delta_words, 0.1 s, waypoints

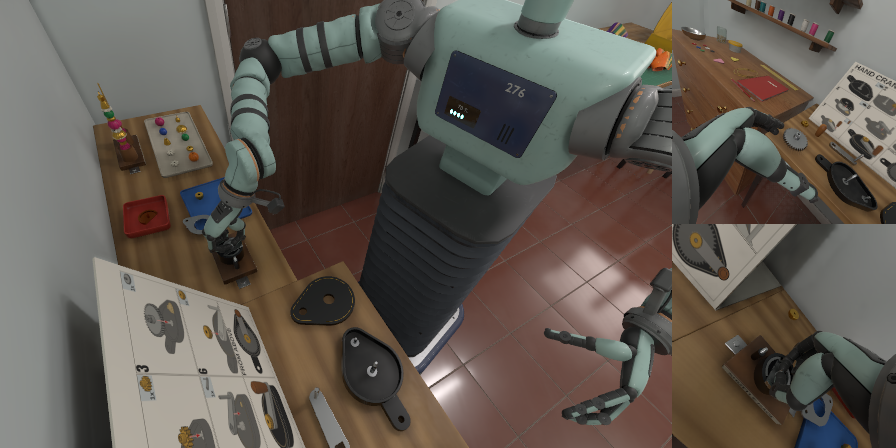R -172 560 408, 11 99 7, -82 13 -55, 0, tips 15 30 90, 16 45 91, 5 37 60. L 341 447 142, -88 45 12, 4 -19 98, 81, tips 13 10 103, 18 -89 104, 3 -89 105. Base. Camera 601, 6 76 65, 100 -8 0

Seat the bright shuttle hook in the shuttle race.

R right 0 tipleft 1t501505498i500496499m500500497 L right 0 B500500500
